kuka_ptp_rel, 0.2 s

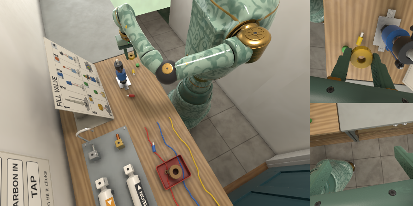R joints -25 74 72 142 -125 127 -22, 305 -379 294, 42 10 -90, 30 -95 4, 110. L joints 83 6 -69 82 124 -135 39, 487 -7 169, 1 -1 -100, 99 13 1, 35. Torso joints 343. Base. Camera 497 585 725, -11 -46 -88, -97 22 1

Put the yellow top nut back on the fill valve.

L: PTP_REL {A1 3.53, A2 -0.55, A3 -0.74, A4 -4.56, A5 1.78, A6 0.85, A7 4.27}
L: GRIP(0.0)
